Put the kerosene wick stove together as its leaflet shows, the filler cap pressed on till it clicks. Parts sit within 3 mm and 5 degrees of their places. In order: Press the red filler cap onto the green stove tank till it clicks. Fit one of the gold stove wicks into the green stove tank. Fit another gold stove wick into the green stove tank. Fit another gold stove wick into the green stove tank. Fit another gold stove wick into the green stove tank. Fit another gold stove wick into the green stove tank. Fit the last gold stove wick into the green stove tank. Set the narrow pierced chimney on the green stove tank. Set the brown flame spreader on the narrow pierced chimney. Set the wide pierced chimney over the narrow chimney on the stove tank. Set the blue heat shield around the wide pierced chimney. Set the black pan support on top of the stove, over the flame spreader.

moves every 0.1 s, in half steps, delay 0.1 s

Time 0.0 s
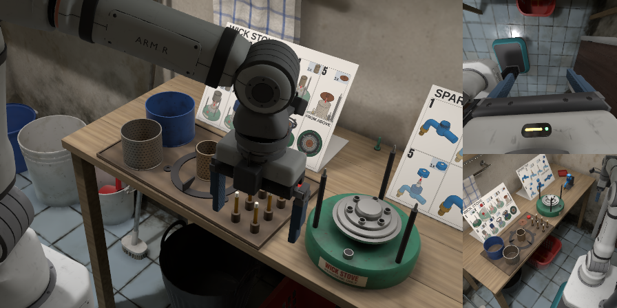C537 R514630387499600500587501451110e424554405

hold
B504500496
B513500487
B525499473
R503502503 B536499458
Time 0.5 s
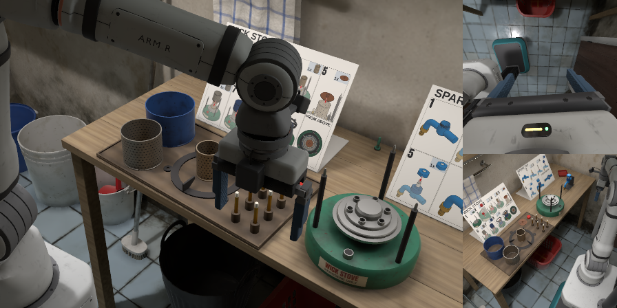C537 R516629388499600500587501450110e426554406

B542499450
B544499443
B541498442
B533498447
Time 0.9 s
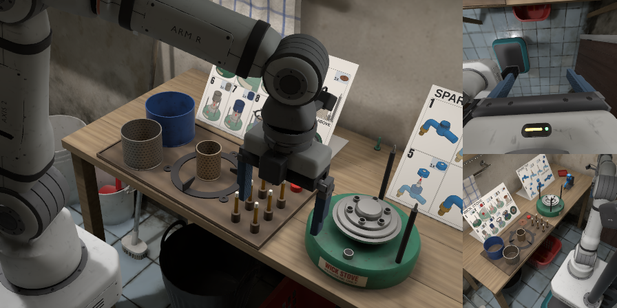C537 R524630392499600500582501442110e435554418

B520498458
R497498497
hold
R498498499
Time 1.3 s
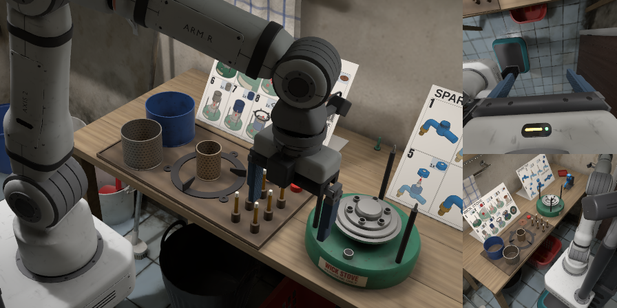C537 R526630390499600500577501436110e441554423

R501500502
hold
hold
hold
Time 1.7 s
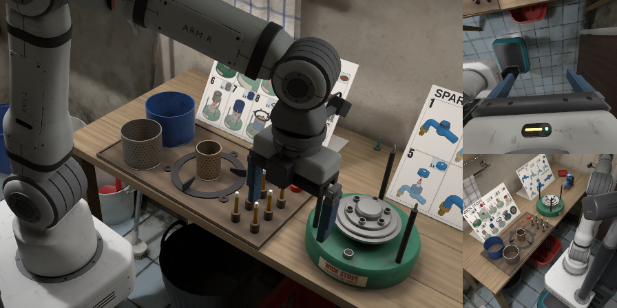C537 R526630390499600500577501436110e441554423

R510506519500502500497 B500500500
R522514541500504500500
R537522563500510500500
R546528578500514500488
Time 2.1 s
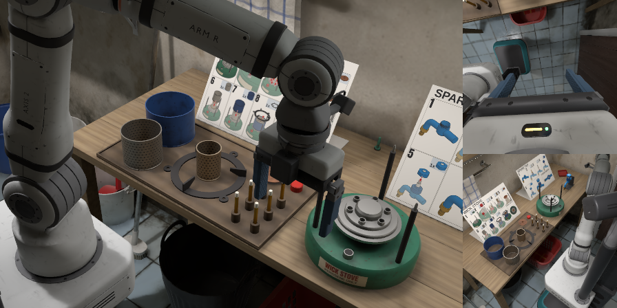C537 R529632395499600500575501434107e442554424

R550532587500516500500
R553532592502518499491
R553532592502518499500
R553532592501518498494
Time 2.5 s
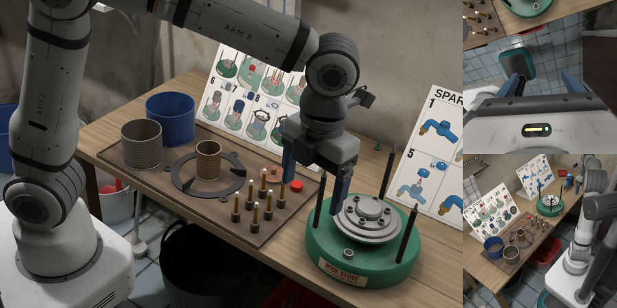C537 R539638414499600500567500425089e449555426

R550534594500516500500
R546534594502516501494
R539532597502518499500
R532532599502518499494
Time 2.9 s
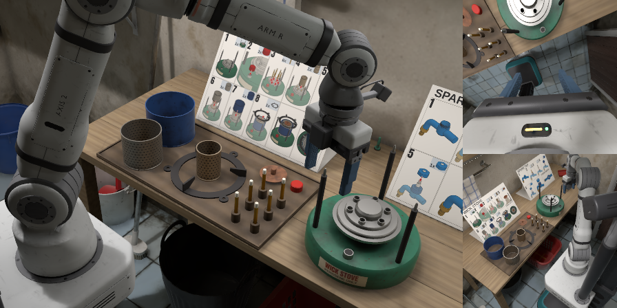C537 R549645433499600500557500418077e459558430

R525532602501518498500
R519534604501518498494
R510534604502516499500
R504534604502516501494
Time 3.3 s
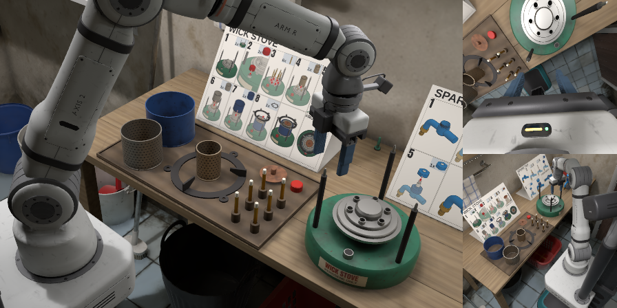C537 R554652455500600499545500411065e467562437

R498534603502518501500
R493534606500518500494
R490534603501518498500
R489540600502516499494
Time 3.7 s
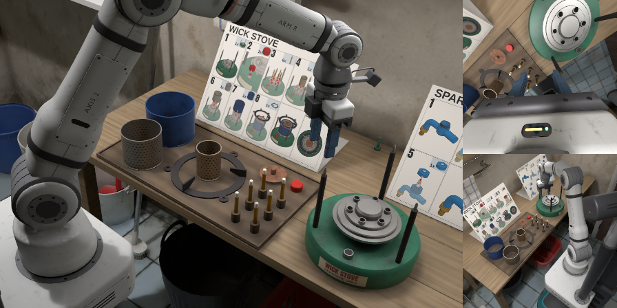C537 R553660477500600499534499406053e471565446

R490552595502516501500
R490562588502518501496
R492576579502518501500
R491584566500516500500
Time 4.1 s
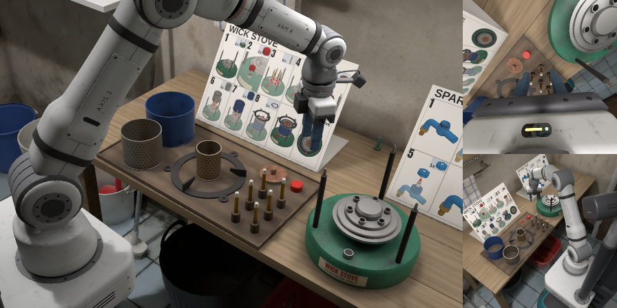C537 R551671496500600500521500402043e476571456

R493594552500512500500
R496600540
R497602526502502499500
R498598514
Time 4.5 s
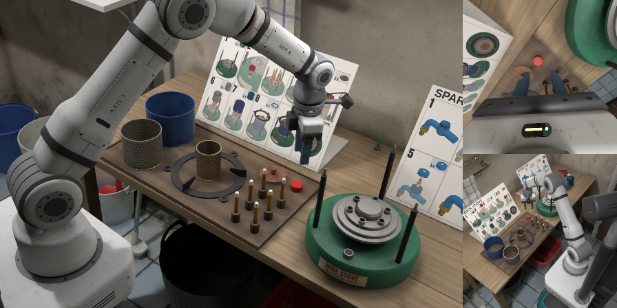C537 R549692507500600499514499401043e483579465

R498578508
R499554504
R500526500
hold
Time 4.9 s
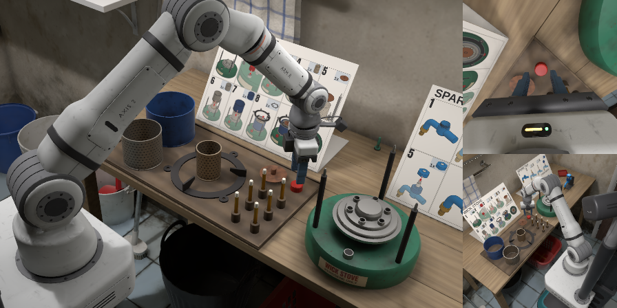C537 R549707508500600500514500401043e488587470

R500500500
hold
R500502500
R503518497
R503534495
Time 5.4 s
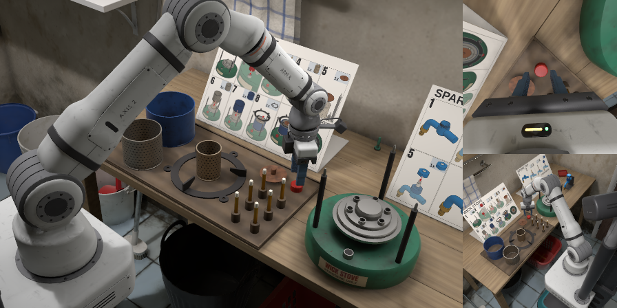C537 R549707508500600500514500401043e489587470

R503536497
R502526501
R500512500
R500504500
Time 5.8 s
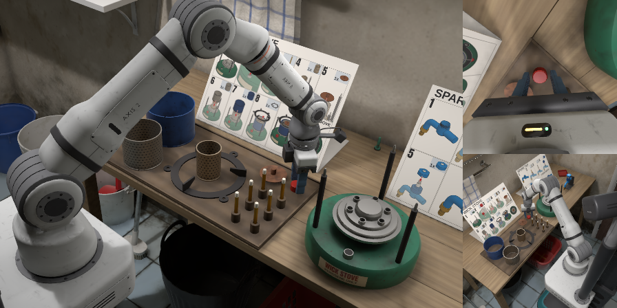C537 R550714508500600500514500401043e491591471

hold
R500500500500500500460
R500500500500500500460
R500500500500500500460
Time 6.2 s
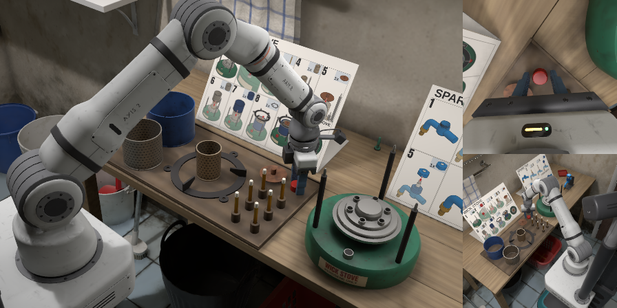C537 R550714508500600500514500401039e492591472

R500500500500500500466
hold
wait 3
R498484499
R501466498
